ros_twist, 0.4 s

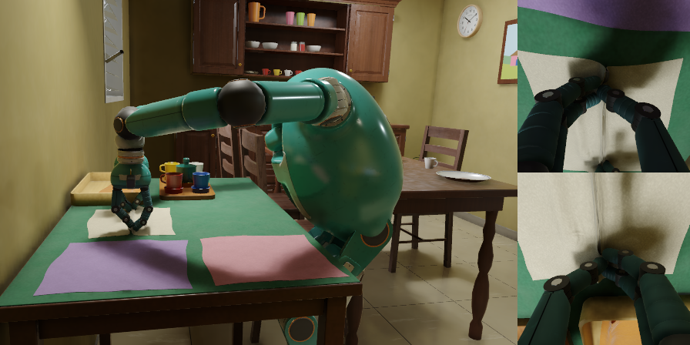R 570 110 800, 0 -1 -100, 100 10 0, 0, tips 0 -4 145, 12 7 147, -12 4 147. L 547 286 800, 0 0 -100, 100 9 0, 0, tips 0 0 145, 12 -11 146, -12 -10 147. Base. Camera 404 1293 1105, -15 -97 -17, -99 15 4

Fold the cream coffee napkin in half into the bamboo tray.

right_twist: {linear: {x: -0.001, y: 0.003, z: 0.054}, angular: {x: -0.02, y: -0.01, z: 0.00}}
right_gripper: {position: 0.000}
right_thumb: {thumb_x: 0.000, thumb_y: 0.000, thumb_z: 0.000}
right_index: {index_x: 0.000, index_y: 0.000, index_z: 0.000}
right_middle: {middle_x: 0.000, middle_y: 0.000, middle_z: 0.000}
left_twist: {linear: {x: 0.001, y: -0.001, z: 0.054}, angular: {x: 0.00, y: 0.00, z: 0.00}}
left_gripper: {position: 0.000}
left_thumb: {thumb_x: 0.000, thumb_y: 0.000, thumb_z: 0.000}
left_index: {index_x: 0.000, index_y: 0.000, index_z: 0.000}
left_middle: {middle_x: 0.000, middle_y: 0.000, middle_z: 0.000}
cmd_vel: {linear: {x: 0.000, y: 0.000}, angular: {z: 0.000}}
